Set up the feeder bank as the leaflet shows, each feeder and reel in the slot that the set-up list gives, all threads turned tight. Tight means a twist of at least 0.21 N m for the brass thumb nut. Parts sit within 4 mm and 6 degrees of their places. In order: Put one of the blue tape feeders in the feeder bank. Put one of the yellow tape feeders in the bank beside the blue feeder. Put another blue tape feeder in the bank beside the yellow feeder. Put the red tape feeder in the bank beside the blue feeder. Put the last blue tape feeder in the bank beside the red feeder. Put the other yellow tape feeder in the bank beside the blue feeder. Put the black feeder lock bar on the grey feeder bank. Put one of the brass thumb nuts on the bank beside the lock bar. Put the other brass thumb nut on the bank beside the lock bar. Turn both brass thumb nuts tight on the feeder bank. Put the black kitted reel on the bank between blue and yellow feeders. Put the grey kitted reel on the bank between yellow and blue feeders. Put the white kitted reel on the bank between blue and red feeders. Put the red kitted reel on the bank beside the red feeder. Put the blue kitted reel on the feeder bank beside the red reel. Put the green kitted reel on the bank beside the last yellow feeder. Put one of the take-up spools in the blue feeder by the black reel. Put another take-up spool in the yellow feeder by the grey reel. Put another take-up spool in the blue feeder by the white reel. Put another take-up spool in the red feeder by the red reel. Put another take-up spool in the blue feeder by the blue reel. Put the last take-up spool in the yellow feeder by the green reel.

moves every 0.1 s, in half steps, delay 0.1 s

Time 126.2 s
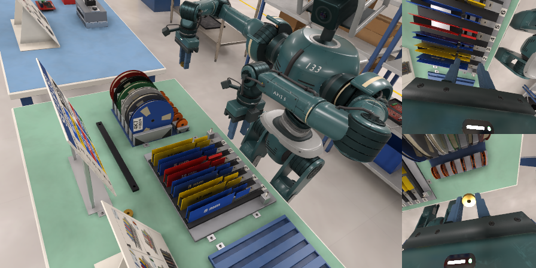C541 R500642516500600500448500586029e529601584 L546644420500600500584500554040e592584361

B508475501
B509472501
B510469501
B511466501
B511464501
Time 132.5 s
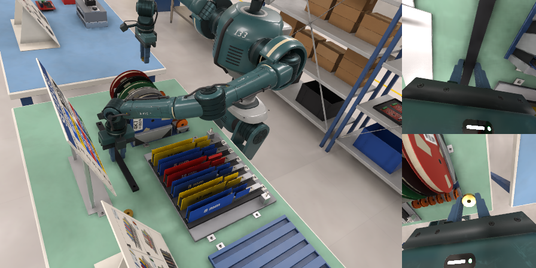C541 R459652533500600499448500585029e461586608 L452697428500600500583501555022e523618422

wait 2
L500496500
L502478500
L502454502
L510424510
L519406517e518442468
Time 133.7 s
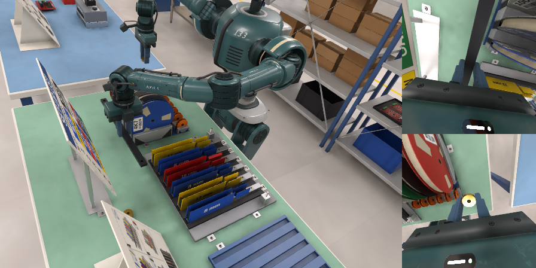C541 R459652533500600499448500585029e461587608 L459665434499600499583501555021e531598412

L546412538
L558430548e528456485
L568450558e530462484
L577472565502502498500e528474485
L582488568e526486485
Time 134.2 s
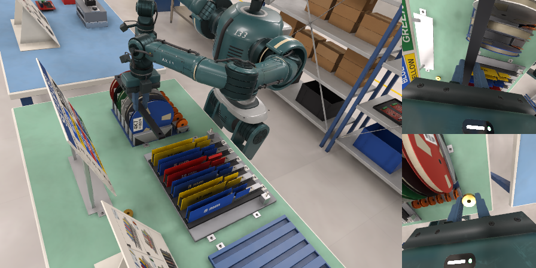C541 R459652533500600499448500585029e461586608 L473646446499600499584502555021e538588408

L584498569e522488488
L583506570502502500500e515490493
L582516568
L580526566
L570546560
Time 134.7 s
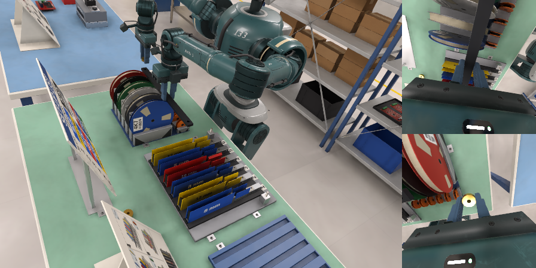C541 R459652533500600499448500585029e461587608 L494648463499600499584501554021e541586406

L561568552
L551580541
L539576531500502500500e477534508
L529560523e481526508
L519540515e487518507
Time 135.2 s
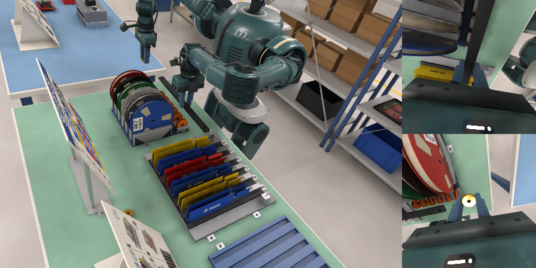C541 R459652533500600499448500585029e461586608 L508666474499600499585501553021e536594408

L510518508e494510503
Le498502502
hold
hold
hold
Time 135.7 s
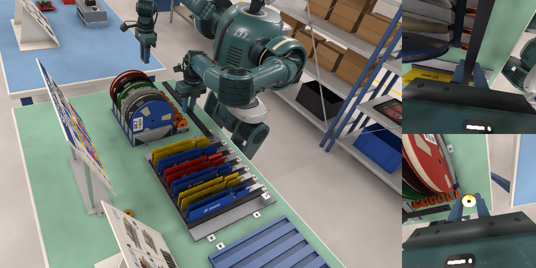C541 R459652533500600499448500585029e461587608 L510669476499600499585501553021e535595409

B499502500
B498506500
B497511500
B496516500
B495520500
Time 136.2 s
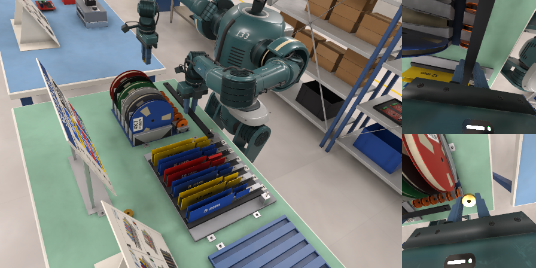C541 R462652530500600499448501585029e464587605 L512669473499600499585501553021e538595406

B494523501
B493527501
B493530501
B492533500
B491535500
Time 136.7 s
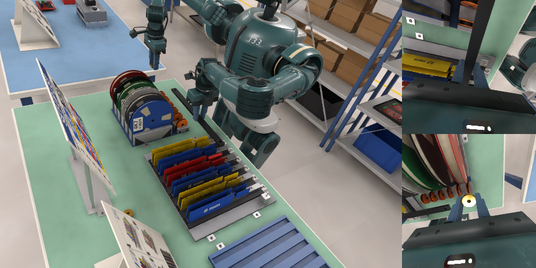C541 R473652519500600499447500585029e475587595 L523669463499600499585501553021e549595395

B490537500
B490539501
L500500500 B490540501
B490540501
B490539500
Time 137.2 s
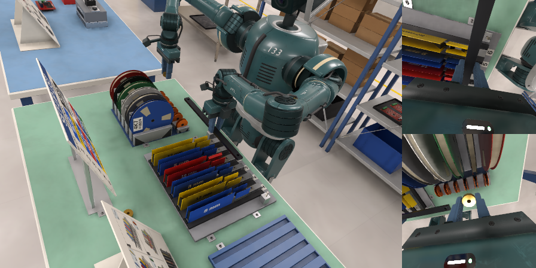C541 R488652505500600499447500585029e490587580 L538669448499600499585501553021e564595381

B490538500
B490537501
B491535501
B492533501
B492530500
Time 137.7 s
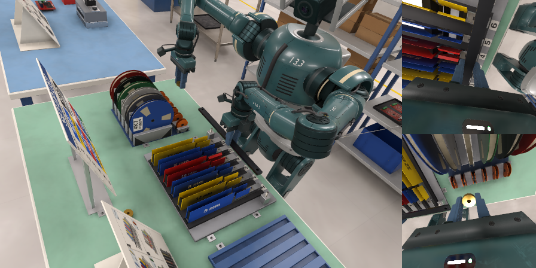C541 R502652491500600499447500585029e504587566 L553669434499600499585501553021e578595367

B493526500
B494523500
B495519501
B496515500
B497511500
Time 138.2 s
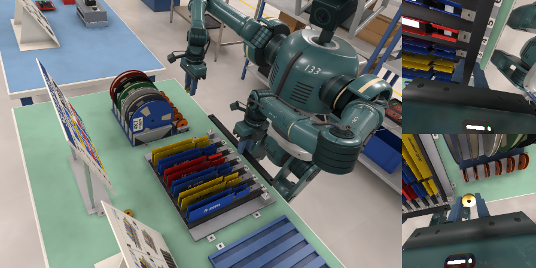C541 R511652483500600499447500585029e512587558 L562669426499600499584501553021e587595359

B499507500
hold
hold
hold
hold
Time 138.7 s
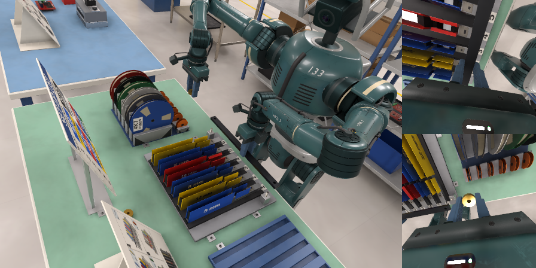C541 R512652482500600499447500585029e513587557 L562669425499600499584501553021e588595358

hold
hold
hold
R510526508 L500522502
R521554514 L501544504
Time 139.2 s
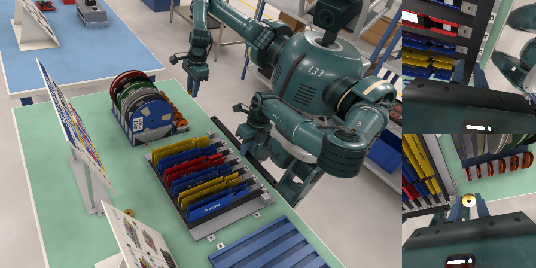C541 R512653482500600499447500585029e513587557 L562671425499600499584501554021e588596358

R528578521e500540512 L499550504502502500500
R531582525e501546516 L498536502
R526568521e502542512 L500520500
R519544513e502532510
R509522506
